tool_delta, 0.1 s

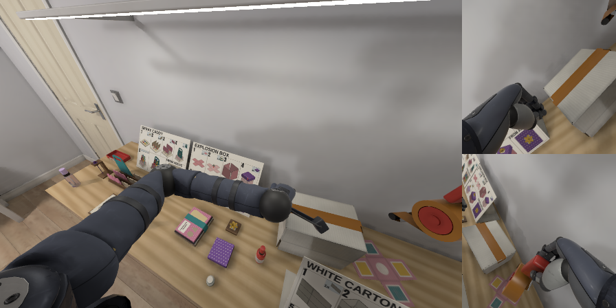R 591 262 238, -10 99 -10, -14 8 99, 16, tips 17 33 124, 22 65 126, 2 64 126, -12 54 122, -27 57 109. L 183 487 306, 8 99 14, -53 16 -83, 0, tips 14 -49 121, 22 -47 124, 5 -50 125, -13 -51 122, -28 -53 110. Base. Camera 1568, 0 63 78, 100 0 0

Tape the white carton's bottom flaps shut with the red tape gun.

R504498497500500500485t504533485i498477491m503487494r500500500 L500501500t506473484i497516491m500509495r500500500l500500500 B500500500
